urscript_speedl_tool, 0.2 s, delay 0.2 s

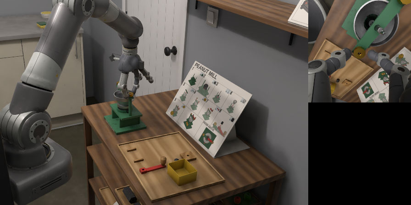R -80 658 1414, 1 100 2, 51 -2 86, 34, tips 0 -30 176, 30 124 157, 0 27 178, -30 125 157. Camera 855, 2 45 89, 100 -4 0

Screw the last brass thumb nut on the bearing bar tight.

speedl(in_tool([0.001, 0.005, 0.021, 0.00, 0.00, 0.00]), a=5)
rq_move(198)
set_thumb([0.000, 0.000, 0.000])
set_index([0.000, 0.000, 0.000])
set_middle([0.000, 0.000, 0.000])
set_ring([0.000, 0.000, 0.000])
